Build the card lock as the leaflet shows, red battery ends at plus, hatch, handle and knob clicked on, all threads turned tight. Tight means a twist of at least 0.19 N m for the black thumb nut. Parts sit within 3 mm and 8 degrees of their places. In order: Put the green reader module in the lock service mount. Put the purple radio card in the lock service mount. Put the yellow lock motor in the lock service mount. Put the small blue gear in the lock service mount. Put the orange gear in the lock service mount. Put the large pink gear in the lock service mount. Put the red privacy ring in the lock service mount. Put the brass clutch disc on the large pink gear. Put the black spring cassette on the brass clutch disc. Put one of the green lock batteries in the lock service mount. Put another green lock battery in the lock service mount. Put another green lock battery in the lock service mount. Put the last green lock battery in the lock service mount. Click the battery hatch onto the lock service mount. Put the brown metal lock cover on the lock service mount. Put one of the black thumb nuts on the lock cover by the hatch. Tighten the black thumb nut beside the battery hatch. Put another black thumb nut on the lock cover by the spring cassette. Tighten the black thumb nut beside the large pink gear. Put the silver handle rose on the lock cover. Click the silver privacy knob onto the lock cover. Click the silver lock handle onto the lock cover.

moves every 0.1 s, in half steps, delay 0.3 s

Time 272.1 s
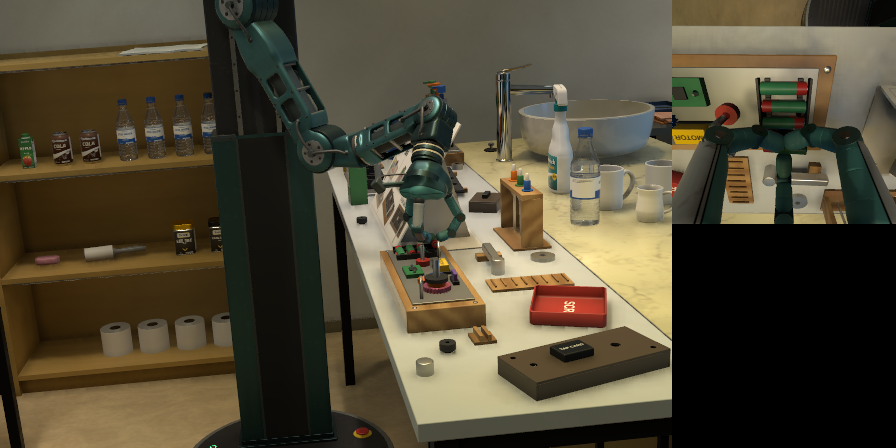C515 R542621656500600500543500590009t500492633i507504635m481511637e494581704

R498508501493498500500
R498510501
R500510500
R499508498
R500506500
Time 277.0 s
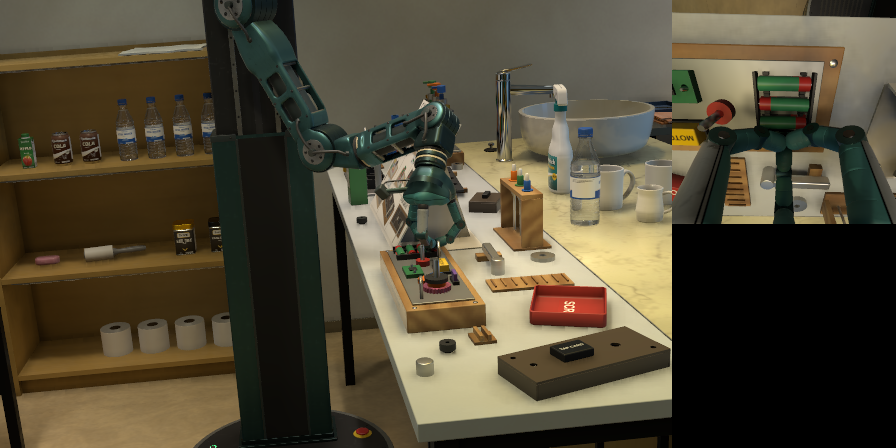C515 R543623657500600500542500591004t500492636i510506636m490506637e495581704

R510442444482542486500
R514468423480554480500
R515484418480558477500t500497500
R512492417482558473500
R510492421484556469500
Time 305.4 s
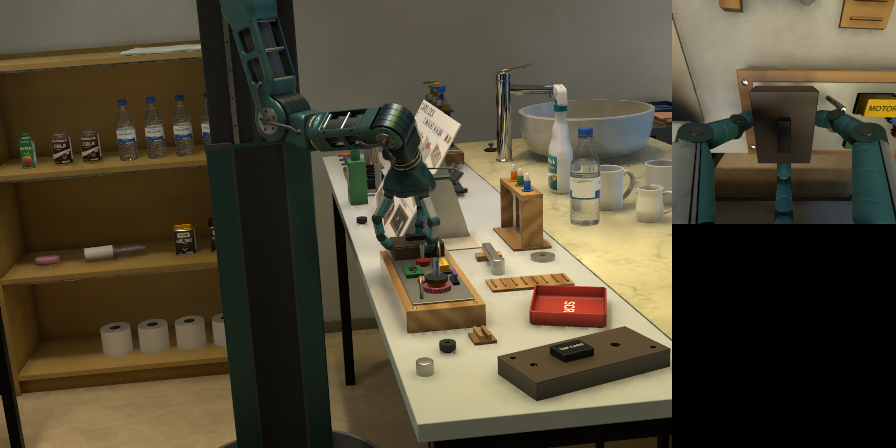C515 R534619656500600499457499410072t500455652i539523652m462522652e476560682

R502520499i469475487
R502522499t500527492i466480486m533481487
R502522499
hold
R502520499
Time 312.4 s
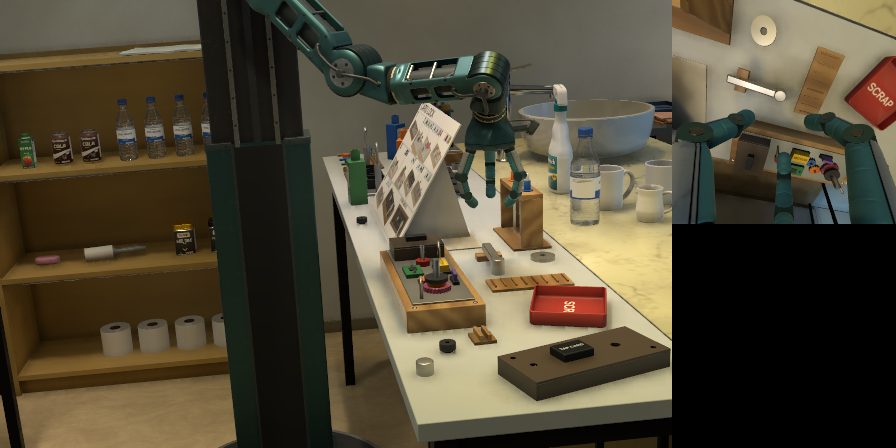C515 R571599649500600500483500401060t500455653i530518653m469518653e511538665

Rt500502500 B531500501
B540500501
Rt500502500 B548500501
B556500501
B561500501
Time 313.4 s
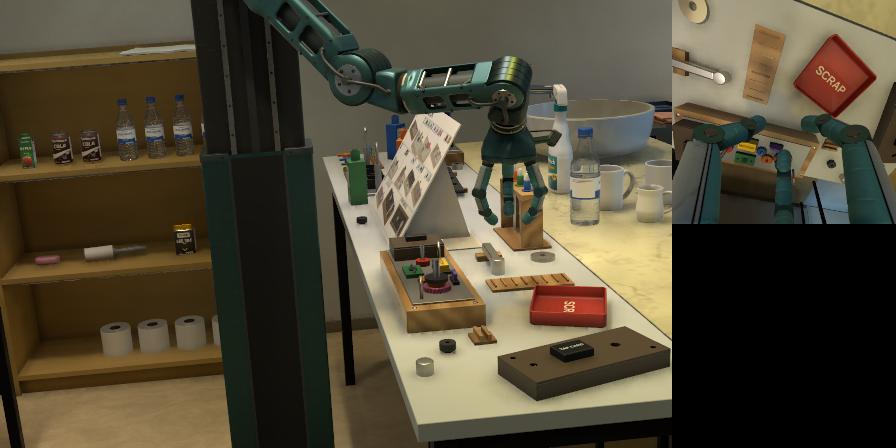C515 R573599613500600500484500401047t500467652i528516653m473516653e514538629

B572500502
B569500503
B565500502
B560500502
B554500502
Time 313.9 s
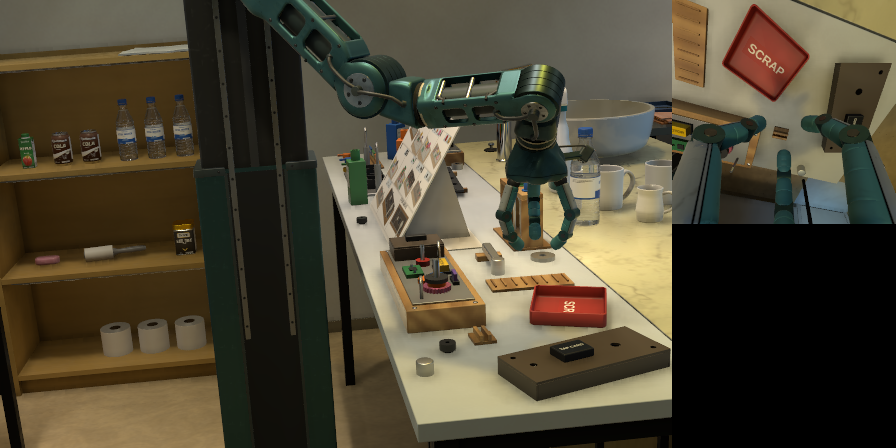C515 R577599576500600500485500401047t500467652i528516653m472516653e517538592

B547500502
B539500502
B530500501
B520500501
B510500500
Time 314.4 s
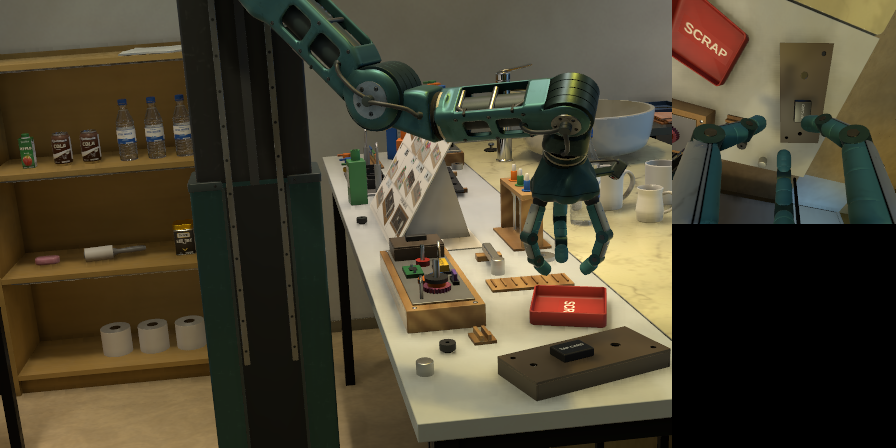C515 R579599547500600500486500401047t500467652i528516653m472516653e519538563

hold
hold
hold
hold
hold
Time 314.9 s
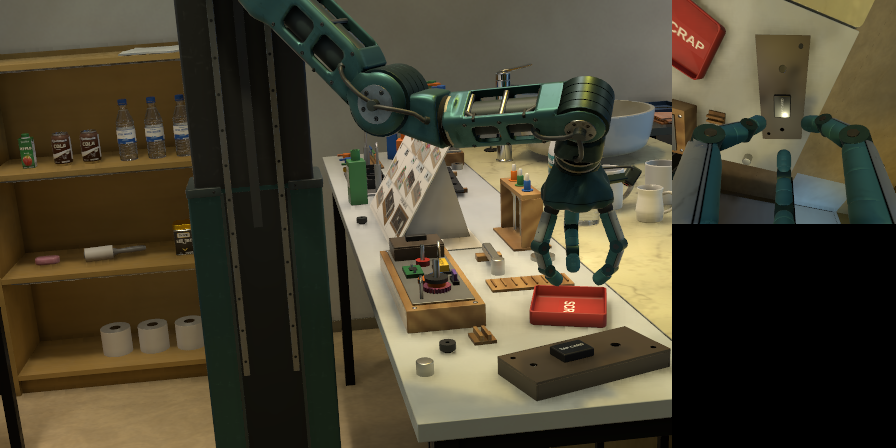C515 R580599538500600500486500401047t500467652i528516653m472516653e520538553

hold
hold
hold
hold
R500504500
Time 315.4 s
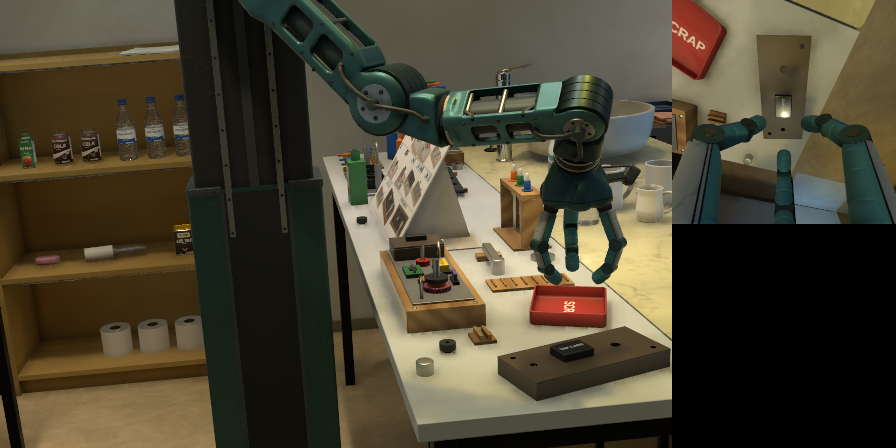C515 R580599538500600500486500401047t500467652i528516653m472516653e520538554

R500518500e500518500
R499536498e500536500
R500552500e500546500
R502552499e502544499
R500548500e500544500
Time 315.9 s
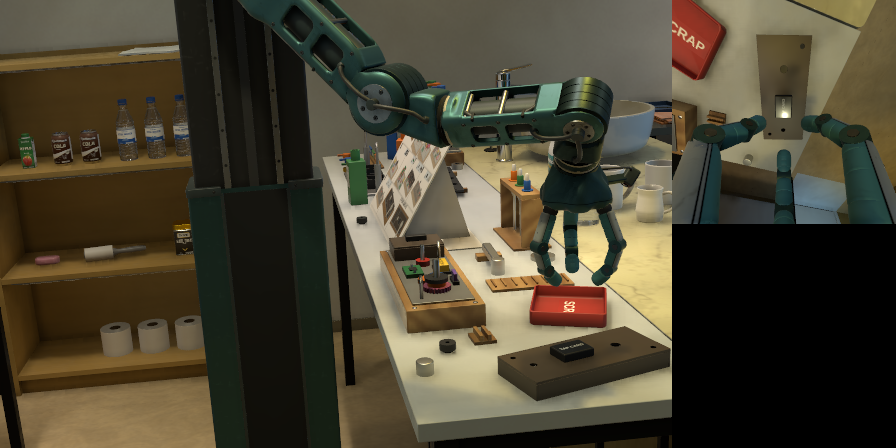C515 R580600538500600500486500401047t500467652i528516653m472516653e520539554

R500544500e500544500
R500538500e498544501
R500524500e500538500
hold
hold
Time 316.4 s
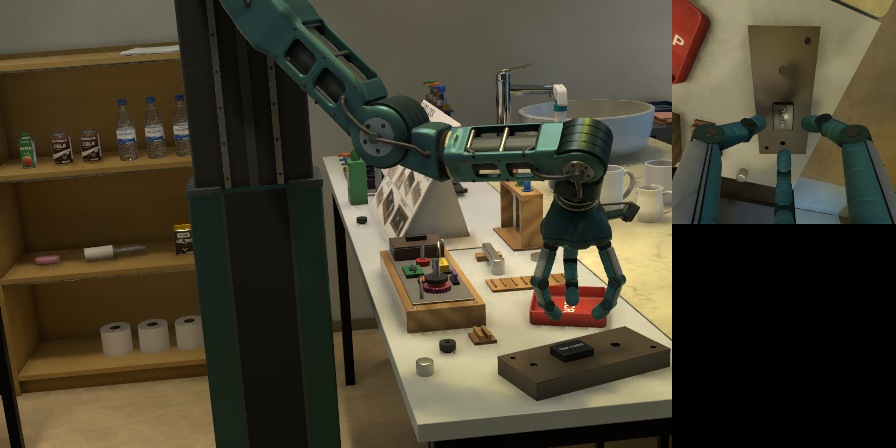C515 R580613538500600500486500401047t500467652i528516653m472516653e520551553

hold
hold
hold
R496500498
R492502496500502500500
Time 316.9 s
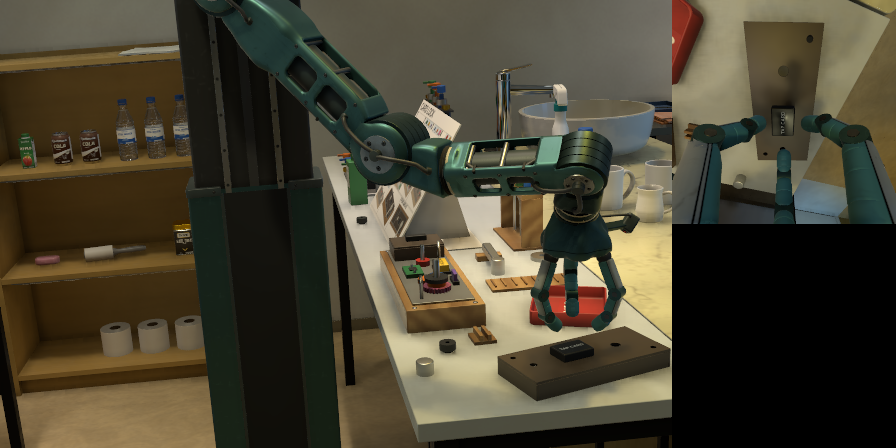C515 R580616538500600500486500401047t500467652i528516653m472516653e520555554

R491502494
R492500496500502500500
R496500498
hold
hold
hold
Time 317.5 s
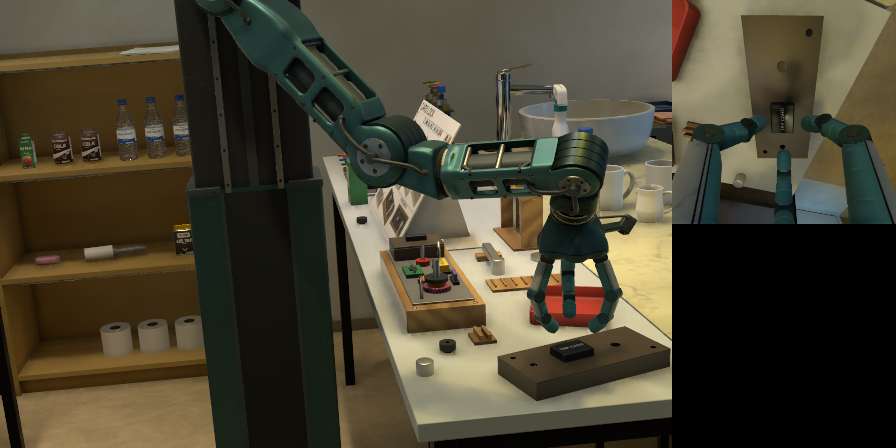C515 R579616538500600500485500401047t500467652i528516653m472516653e519556553

hold
R498520501
R498538504
R496546505
R500538503
R500528500
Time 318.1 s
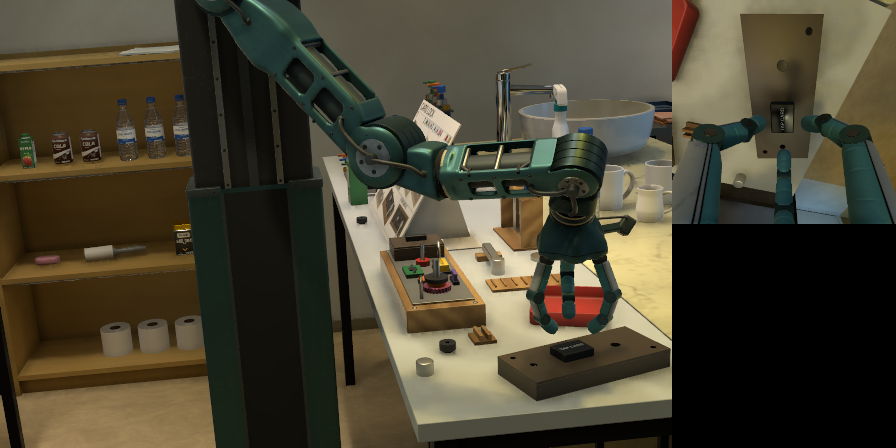C515 R579617538500600500484500401047t500467652i528516653m472516653e519556553

R500516500
hold
R500502500
Rt500503500i497498500m503498500
Rt500505500i495497500m505497500
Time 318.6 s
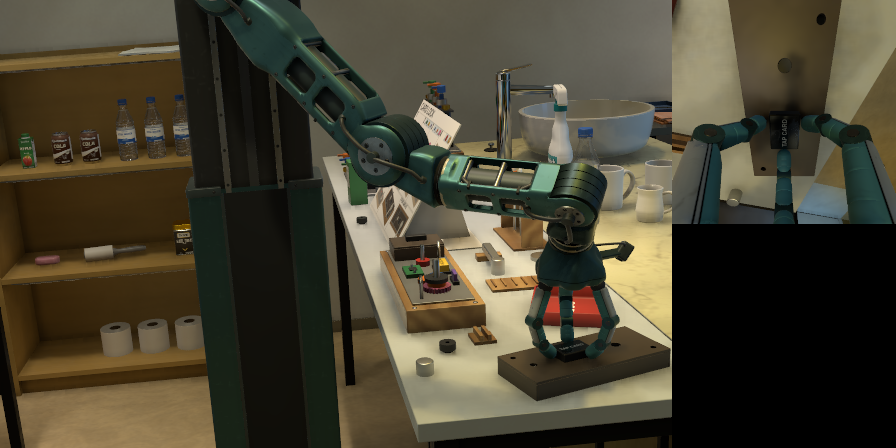C515 R578626538500600500485500401047t500467652i528516653m472516653e520556553

Rt500505500
Rt500505500i499500500m501500500
Rt500504499i494496498m506496498
Rt500512495i483490492m517490492
Rt500519491i473485486m526485486
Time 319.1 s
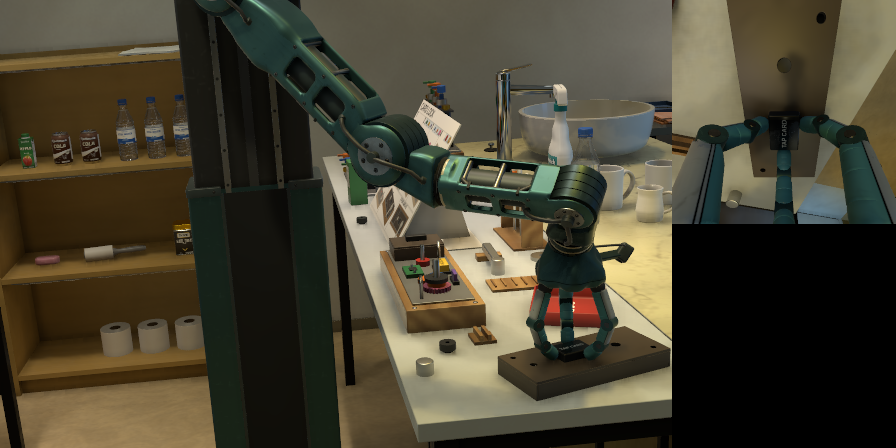C515 R578626538500600500484500401041t500471653i525515653m475514653e520556553

Rt500521490i472484484m526485485
hold
hold
R500476500
R499452498500502500500
R493432488500512500500m523487487
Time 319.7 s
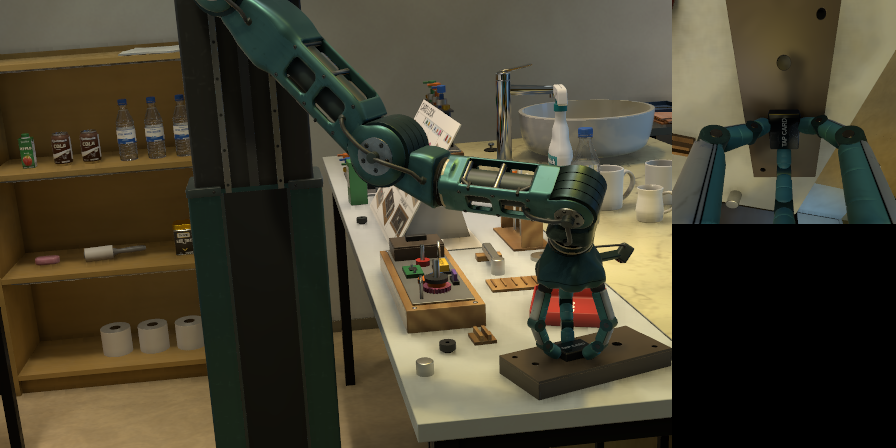C515 R578626538500600500485500401035t500474652i524514652m479512652e520556553

R485428477500526500500i473484484m520489489
R477450460500544500500
R468482449503558500500
R465498441501564502500i473483484m520489489
R465500441500564500500i473483484m520489489
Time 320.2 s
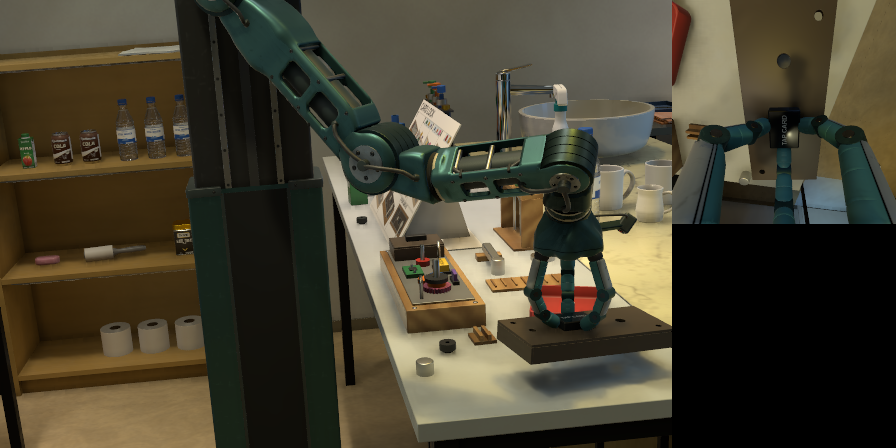C515 R577613535500600500472500404033t500474652i524514652m481511650e516558553

R466500443499564498500i473483484m520489489
R466500443499566498500i474482484m519489489
R466498443500566500500i474482484
R466498443500564500500i474482484m519490490
R467500440498564501500i474482484m519490490
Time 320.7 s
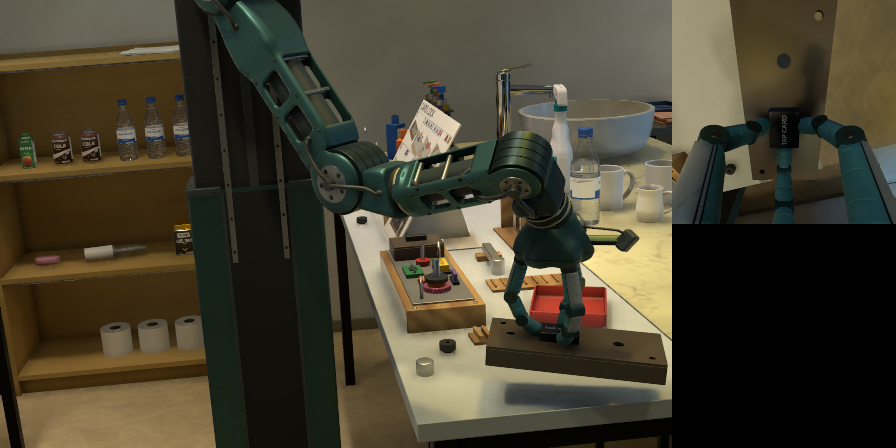C515 R568612520500600501425501434033t500474652i524514652m481511650e506564551

R466500443498566501500i474482484m519490490
R466498443498566501500i474481484m519490490
R466498443499564498500i474481484m519490490
R467500444500562500500i474481484m519490490
R470500447498558501500t501521490i474481484m519490490
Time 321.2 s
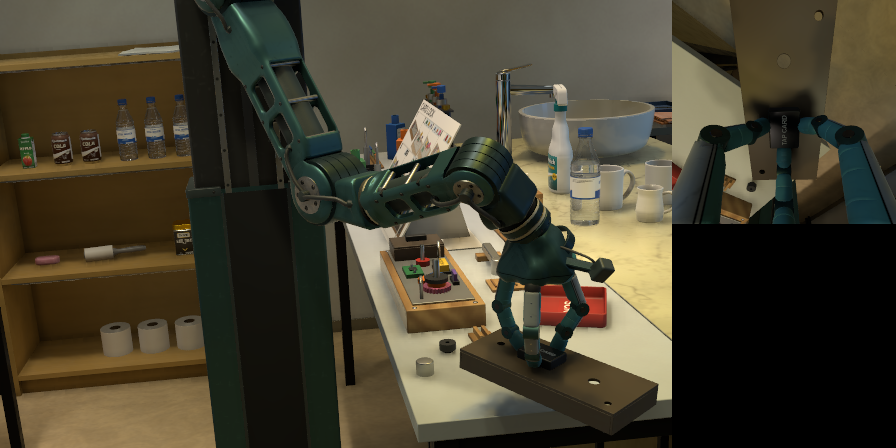C515 R559612506500600501401500486033t500474652i523514652m481511651e498567551

R477498457498546501500t501521490i474481484m519490490
R483498471497532500500t501521490i474480483m519490490
R489498483497520500500t501521490i474480483m519490490
R493498490498512501500t501521490i474480483m519490490
R496498495500506500500t501521490i474480483m518490491
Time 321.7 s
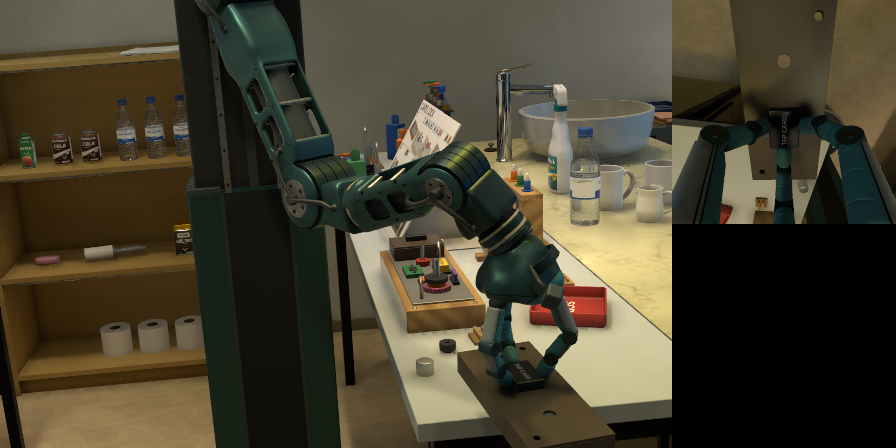C515 R551612493500600501406500534033t500474652i524514652m481511651e495568549

Rt501521490i474480483m518491491
Rt501521490i474480483m518491491
Rt501521490i474479483m518491491
Rt501521490i474479483m518491492
R501490502t501521490i474479483m518491492e501490502
R500474500t501521490i474479483m518491492e501474502
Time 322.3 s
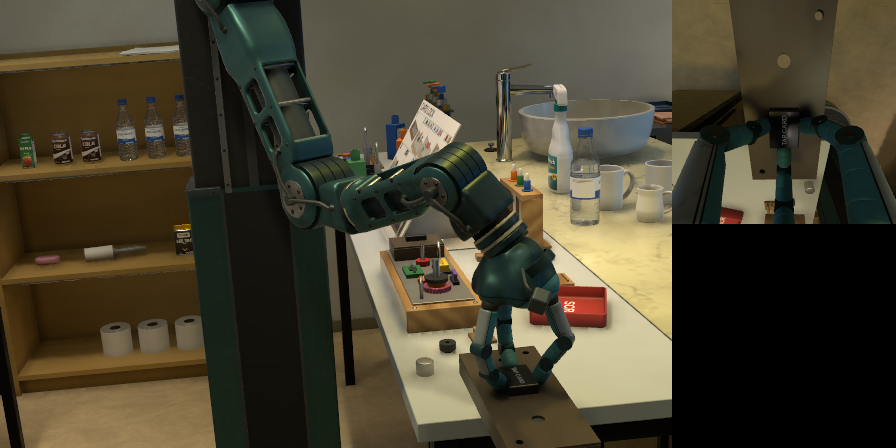C515 R550612491500600501409500542033t500474652i523514652m481511651e494568549

R500454500t501521489i474479482m518491491e500460500
R500444500t501521489i474479482m518491491e502454499
R500444500t501521490i474479483m517491491e502454499
R498450501t501521490i475479484m517491491e500456500
R498458501t501521490i476479484m517492492e500456500
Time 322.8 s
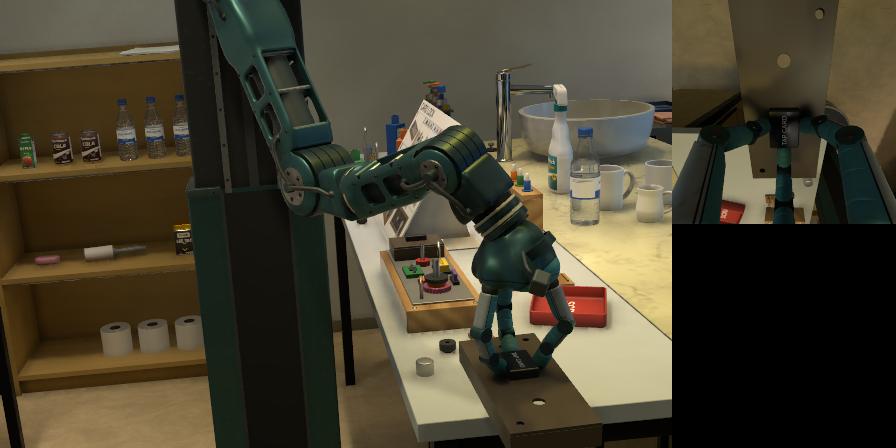C515 R550606491500600500409500542033t500474651i523514652m481511651e494564549

R500468500t501521490i475479484m517492492e500458503
R500484500t501522490i475479483m517492492e500472503
Rt501522490i475479483m517492492
Rt501521490i475479483m516492492
Rt501521490i476479483m516492492
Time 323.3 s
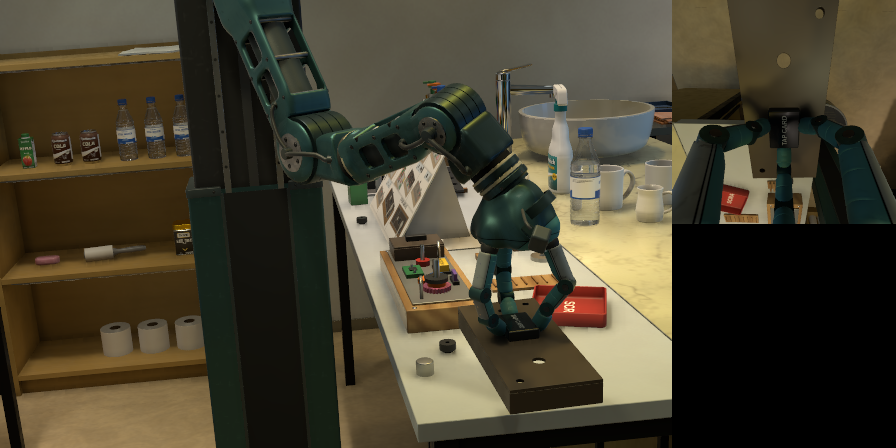C515 R550595491500600501409500542033t500474651i523514652m481511651e495552549

Rt501521490i476479483m516492492
Rt501521490i475478483m516492492
Rt501521490i476478484m516492493 B496500500
Rt501521490i476479484m516493493 B488500500
Rt501521490i476478484m515493493 B479500500
Rt501521490i476478484m515493493 B471500500
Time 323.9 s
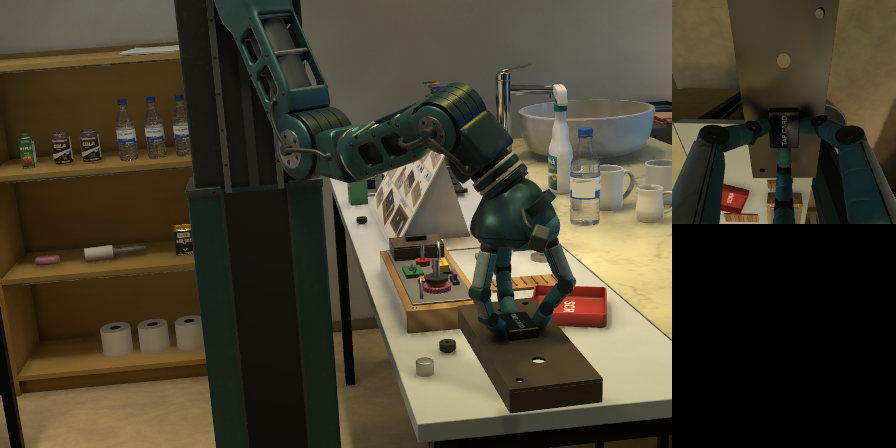C515 R550595491500600501409500542033t500474651i523513652m481511651e494551549

Rt501521490i476478484m515493493 B463500499
Rt501521490i476478484m515493493 B454500499
Rt501521490i476478484m515493493 B448500499
Rt501521490i476478484m515493493 B442500499
Rt501521490i476478483m515493493 B437500499
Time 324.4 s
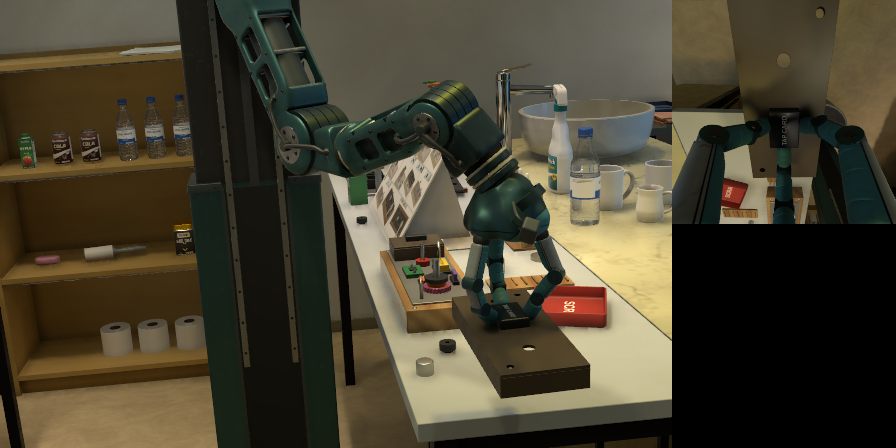C515 R549595502500600501409500542033t500474651i523513652m481511651e493551560

Rt501521490i476478483m515493493 B432500499
Rt501521490i476478483m514493493 B429500499
Rt501521491i477478484m514493494 B426500499
Rt501521491i477478484m514494494 B425500499
Rt501521490i477477484m514494494 B424500499
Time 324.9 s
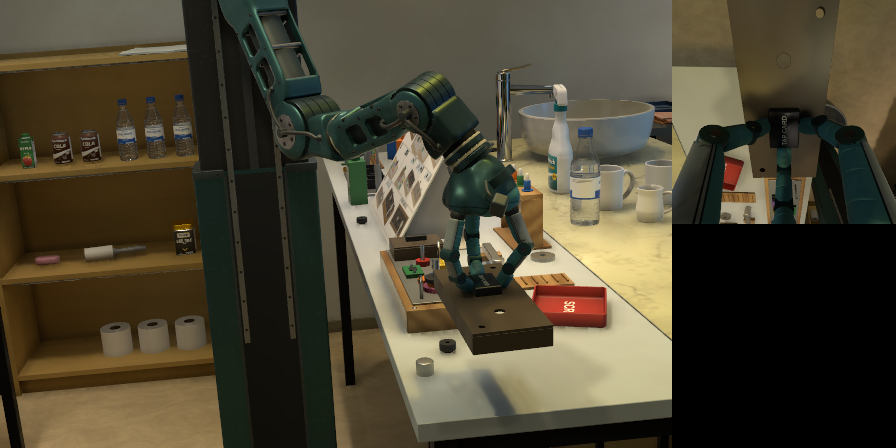C515 R546595532500600501409500542033t500474651i523513652m481511651e491551590

Rt501522490i476477483m514494494 B425500499
Rt501522490i476477483m514494494 B428500500
Rt501522490i477477483m514494494 B430500500
Rt501521490i477477484m513494494 B434500499
Rt501522490i477477483m513494494 B439500499
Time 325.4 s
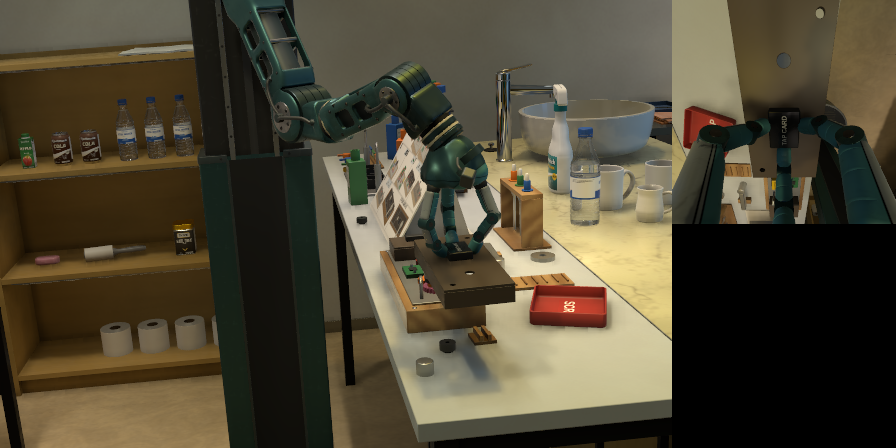C515 R543595570500600500409500542033t500474651i523513652m481511651e488551629

Rt501522489i476477483m513494494 B445500499
Rt501522489i477477483m513494494 B451500500
Rt501521490i477477483m513494494 B459500499
Rt501521490i477477483m513494494 B467500500
Rt501521490i477476483m513495494 B475500500
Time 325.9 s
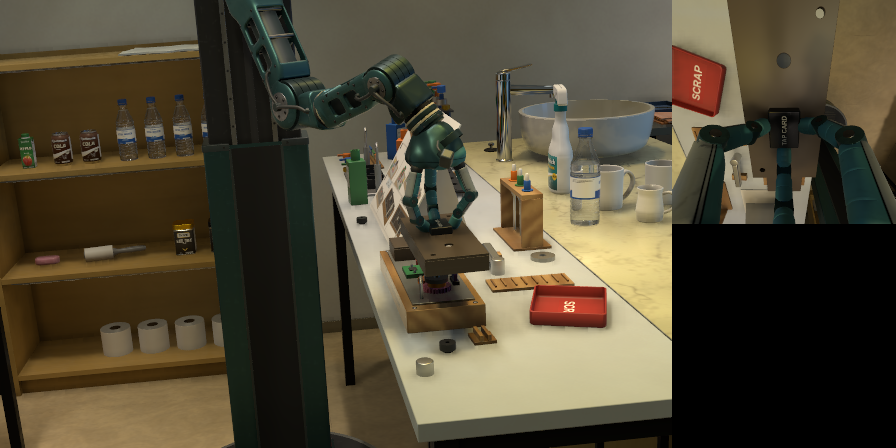C515 R540595603500600500410500543033t500474651i523513652m481511651e485551662

Rt501521490i477476483m513495494 B483500500
Rt501521490i477476483m513495494
Rt501521491i477476484m513495495
Rt501521491i477476484m513495495
Rt501521490i477476483m513495495
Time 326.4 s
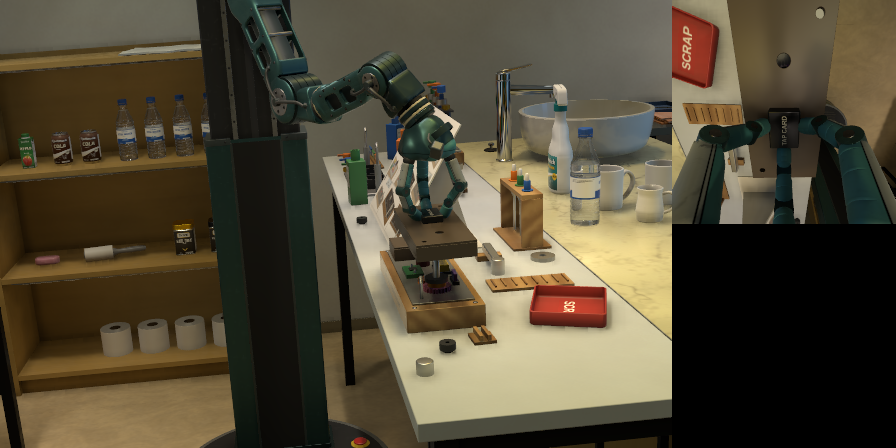C515 R539595619500600500410500543033t500474651i523513652m480511651e484551677

Rt501522490i477476483m513495495
Rt501522490i477476483m513495495
Rt501521490i478476483m513495495
Rt501521490i478476483m513495495
Rt501521490i478476483m513495495
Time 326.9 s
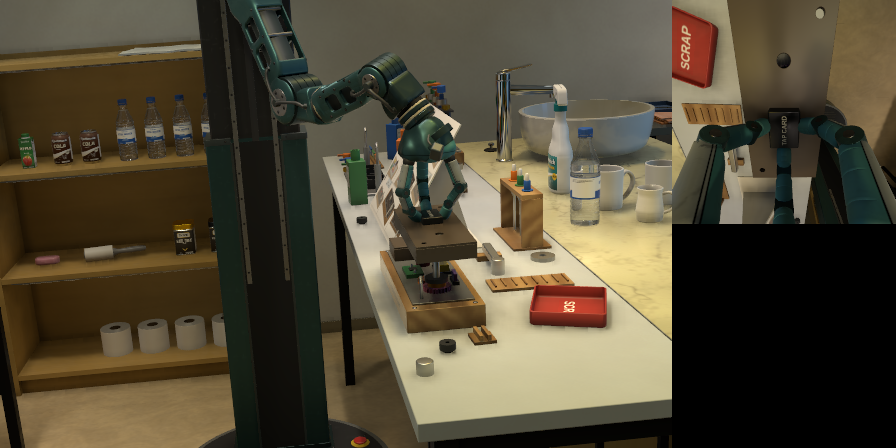C515 R539595619500600501410500543034t500474651i523513652m480511651e484551678

Rt501521490i478476483m513495495
Rt501521490i478476483m513495495
R499502506t501521490i478476484m513495495
R498510517t501521490i478476484m513495495
R497518522t501521490i478476484m513495495
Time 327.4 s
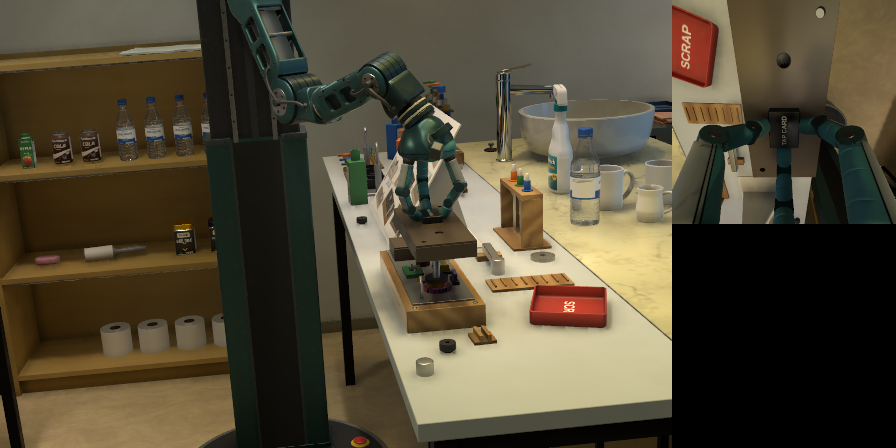C515 R539595619500600501410500543034t500474651i523513652m480511652e484551678

R497520522498502501500t501521490i478476484m513495495
R499516518t501521490i478476484m513495495
R500512513t501521490i478476484m513495495
R499508508t501521490i478476484m513495495
Rt501521490i478476484m513495495
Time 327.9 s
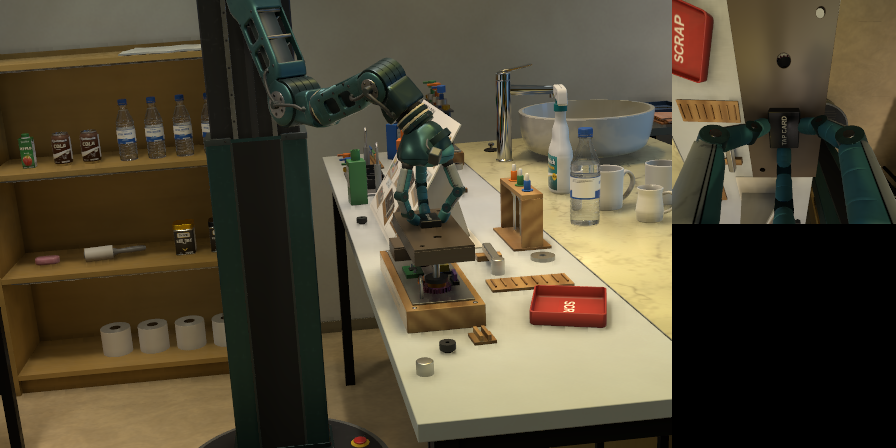C515 R538598623500600500410500543034t500474651i523513652m480511652e482553681

Rt501521490i478476484m513495495
Rt501521490i478476484m513495495
Rt501521490i478476484m513495495
Rt501521490i478476484m513495495
Rt501521490i478476484m513495495
Rt501521490i478476484m513495495
Rt501521490i478476484m513495495
Rt501521490i478476484m513495495
Rt501521490i478476484m513495495
Rt501521490i478476484m513495495
R498502504t501521490i478476484m513495495
R496504505497500500500t501521490i478476484m513495495
R496506505t501521490i478476484m513495495
R498506504t501521490i478476484m513495495
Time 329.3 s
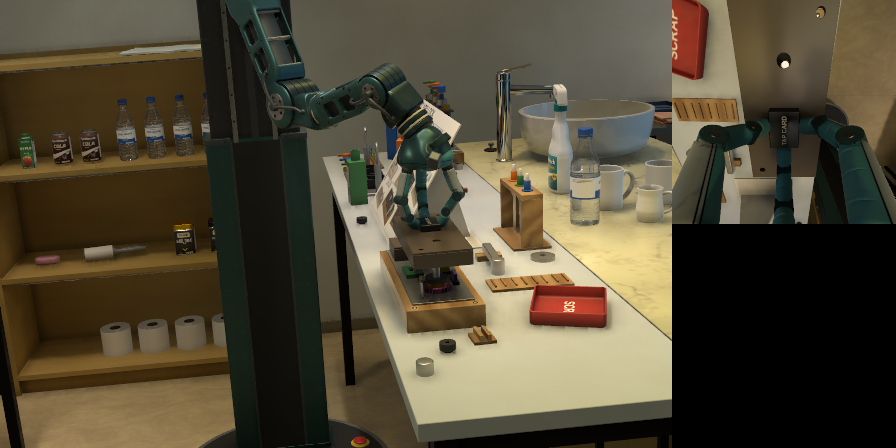C515 R538600624500600500410500544034t500474651i523513652m480511652e481554683

R500508503t501521490i478476484m513495495
R501510502t501521490i478476484m513495495
R500512500t501521490i478476484m513495495
R500510500t501521490i478476484m513495495
R498510501t501521490i478476484m513495495
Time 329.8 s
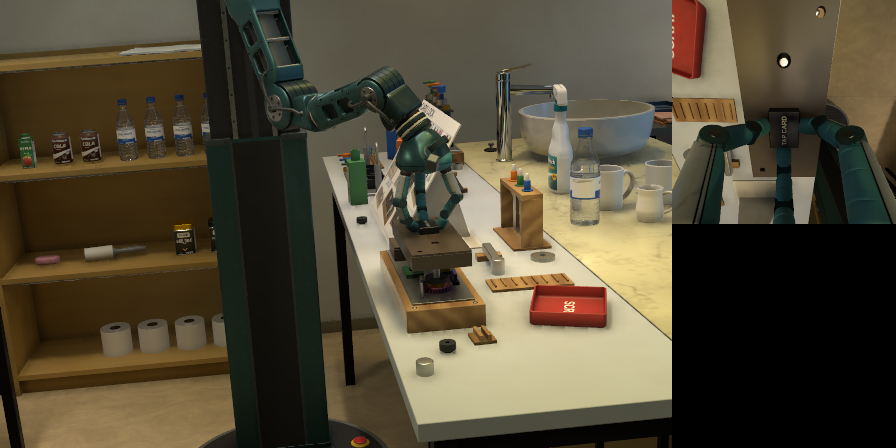C515 R538602625500600499410500544034t500474651i523513652m480511652e481555684

R498510501t501521490i478476484m513495495
R498510501t501521490i478476484m513495495
R500510500t501521490i478476484m513495495
R502510499t501521490i478476484m513496495
R500510500t501521490i478476484m513496495
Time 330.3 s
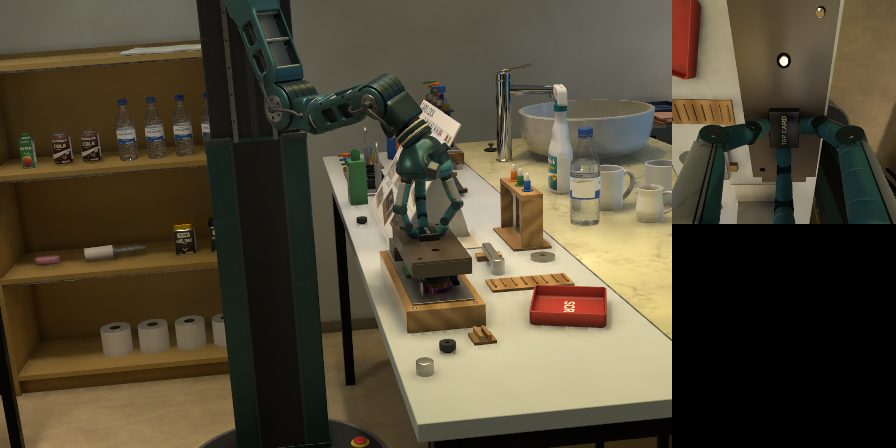C515 R538605626500600499410500543034t500474651i523513652m480511652e480555684

R500510500t501521490i478476484m513496495
R500510500t501521490i478476484m513496495
R500510500t501521490i478476484m513496495
R500510500t501521490i478476484m513496495
R500510500t501521490i478476484m513496495
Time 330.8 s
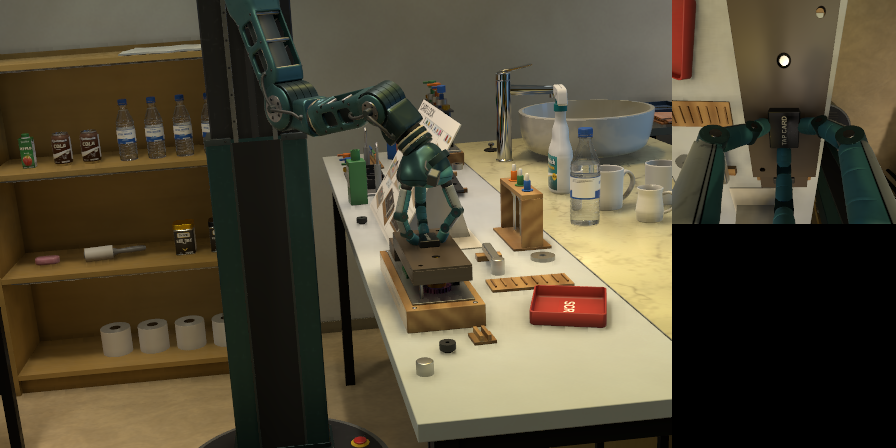C515 R538608625500600499410500543034t500474651i523513652m480511652e480555685

R500510500t501521490i478476484m513496495
R500510500t501521490i478476484m513496495
R498510501t501521490i478476484m513496495
R498510501t501521490i478476484m513496495
R500510500t501521490i478476484m513496495
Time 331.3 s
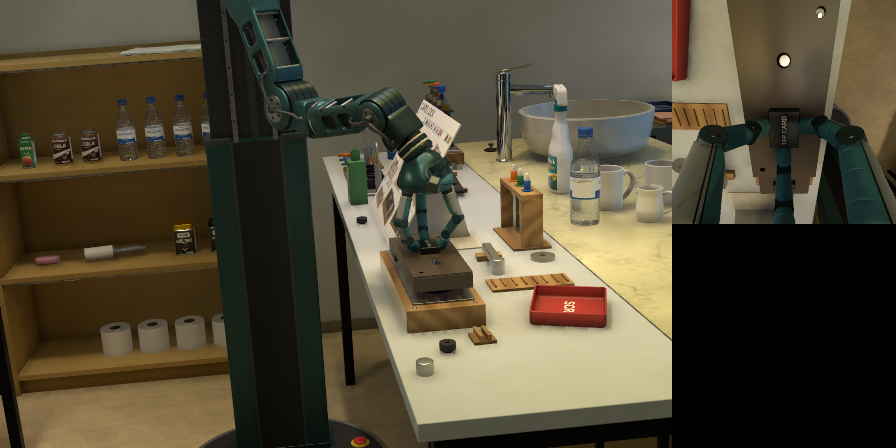C515 R538611625500600499410500544034t500474651i523513652m480511652e480555685

R500510500t501521490i478476484m513496495
R500510500t501521490i478476484m513496495
R500510500t501521490i478476484m513496495
R500508500t501521490i478476484m513496495
Rt501521490i478476484m513496495
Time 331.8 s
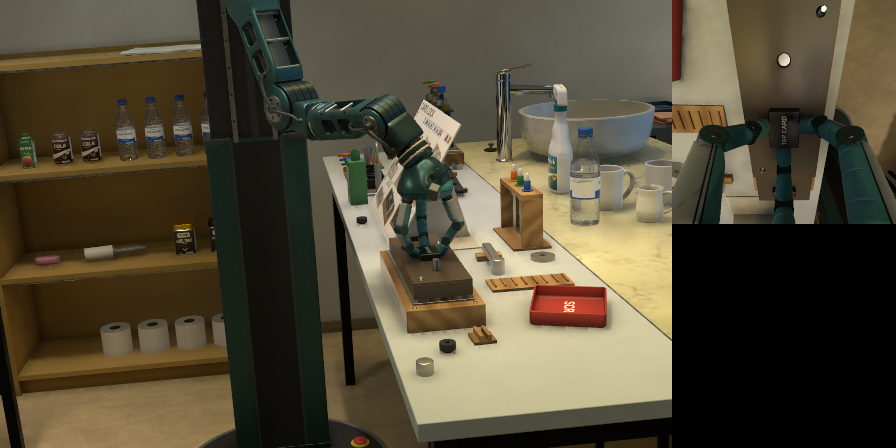C515 R538614625500600499410500544034t500474651i523513652m480511652e480555685

Rt501521491i478476484m513496495
Rt501521491i478476484m513496495
Rt501521491i478476484m513496495
R498502501t501513495i486485492m508497497
Rt500502499i497497499m501500499
Rt500499500i501500500m499500500
Rt500499500i501500500m499501500
Rt500499500i501501500m498501500
Rt500498500i501501500m498501500
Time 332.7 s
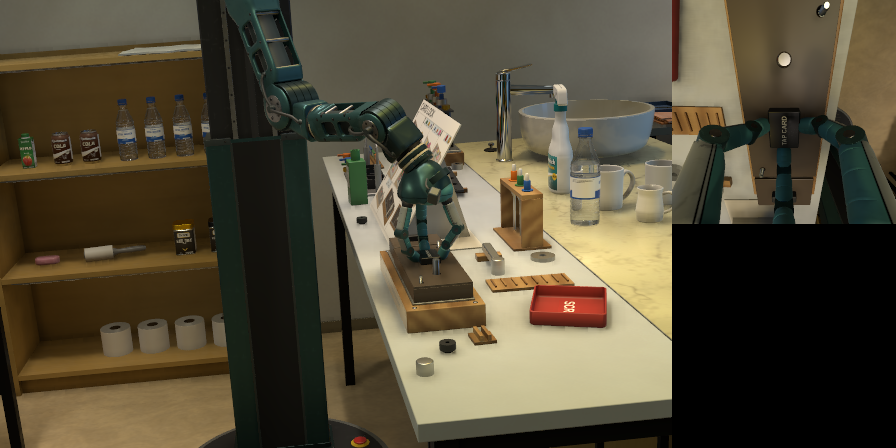C515 R538616625500600499410501543036t500472652i524514652m480512652e480555685

Rt500498500i502501500m497502500
Rt500498500
Rt500500499i502501500
Rt500501500m498501501
hold
Rt500501500
Ri499500500
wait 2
R500478500t500502501i498499501m502499501
R499458506503498500500i497498501m503498501
R494456532502488499500t500503501i496498500
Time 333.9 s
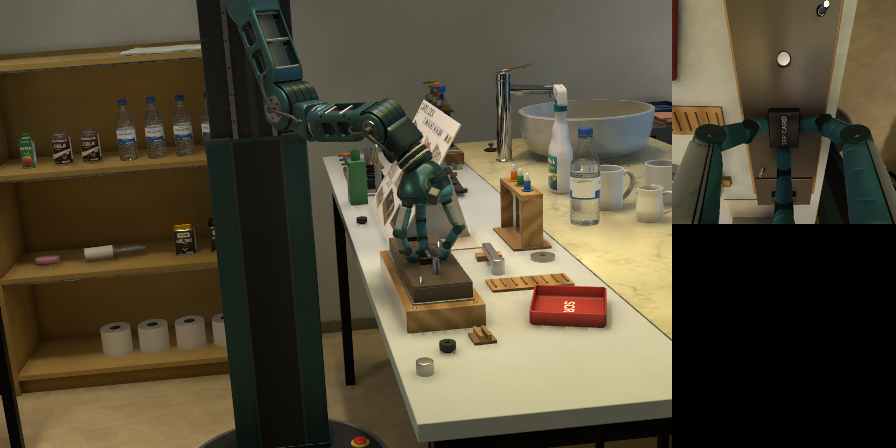C515 R538616626500600499410500543042t500470651i527516652m476514652e480555685

R487470565500476500500t500504500i495497500
R480486596500468500500t500504499i494496498m506496498
R477494608501464502500t500513495i484491493m516491492
R475500612501462502500t500502499i498499499m502499499
R477500611501460502500t500498502i503502502m494503502
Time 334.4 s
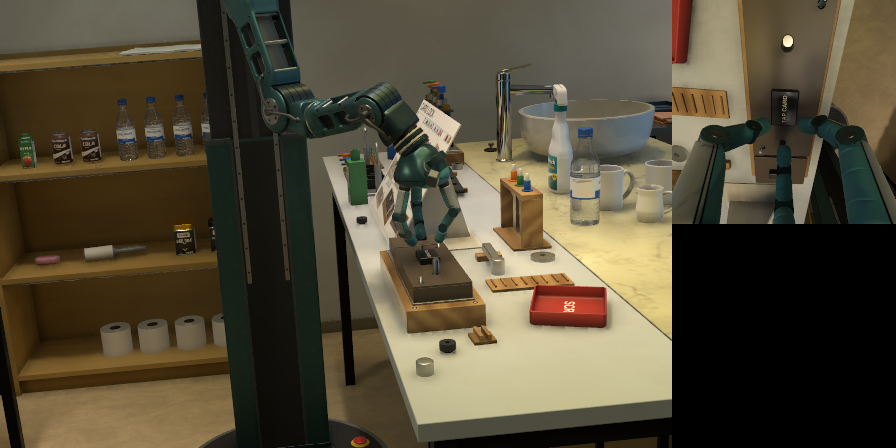C515 R537608632500600499407500536035t500474653i523513653m479512653e477557689

R478502610503460500500
R478502610503460500500
R477502611500460500500t500499500
R477502611500458500500
R477504611503456500500
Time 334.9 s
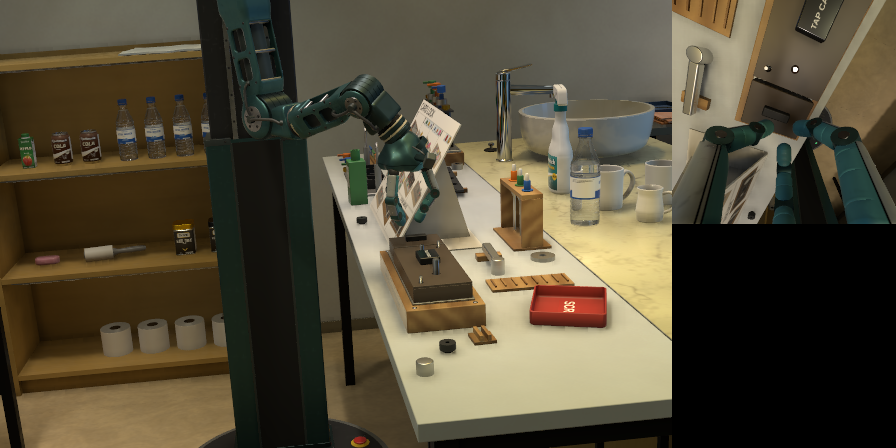C515 R531608660500600499400500503027t500477652i519511652m481511652e466562705

R477506611503454500500
R477510611503452500500
R477510611503450500500
R478512610501448502500
R478514610500444500500
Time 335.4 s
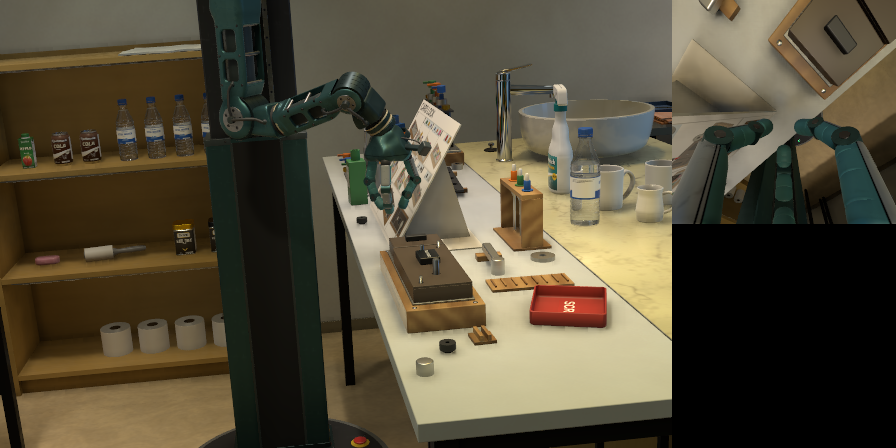C515 R526608689500600499406500465030t500476652i520512652m480512652e453563715

R478516610502442499500
R478518610503442500500
R478518610503442500500
R479518611503440500500
R479518611503440500500
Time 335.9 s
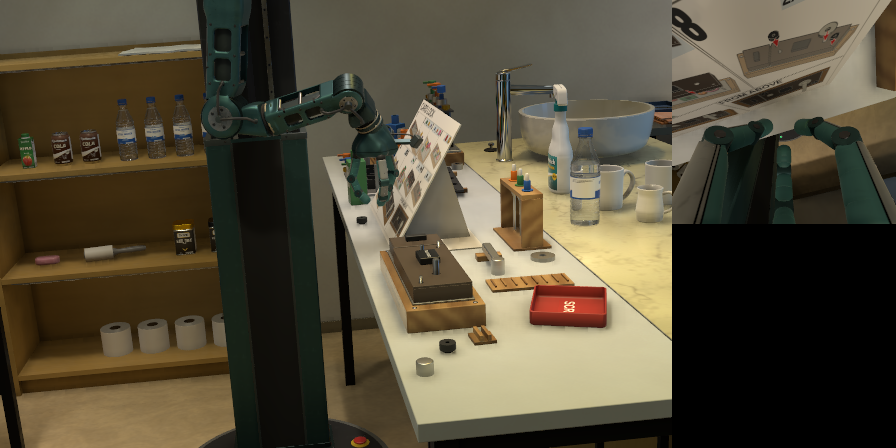C515 R520612717500600498433499426030t500476652i520512652m480512652e443562714

R480518609503442500500
R481516600501446502500
R486516587501454502500
R491522560503468500500
R496530534503482500500
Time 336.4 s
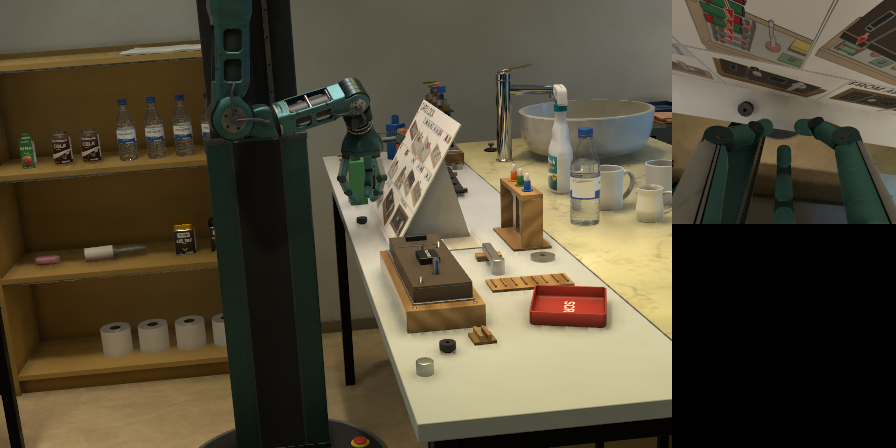C515 R514616745500600499479499402030t500476652i520512652m480512652e448562709

R500526513
R501518504
hold
hold
hold
